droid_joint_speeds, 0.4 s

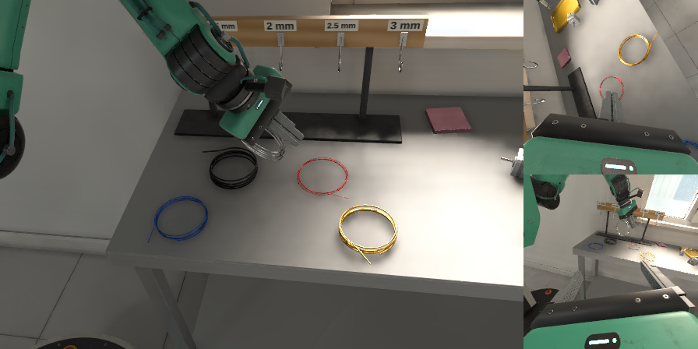R joints 42 21 -27 100 -66 81 -70, 531 -22 945, -31 94 -16, 89 34 31, 110. L joints -6 140 -5 129 79 -41 -150, 510 448 958, 52 29 -80, -37 -77 -52, 1. Torso joints 482. Camera 656 -82 1427, -26 66 -71, 95 29 -8

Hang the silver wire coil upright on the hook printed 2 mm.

[0.00, 0.00, 0.00, 0.00, 0.00, 0.00, 0.00, 0.00, 0.02, -0.22, -0.10, -0.20, -0.35, -0.52, -0.27, 0.97, -0.002]
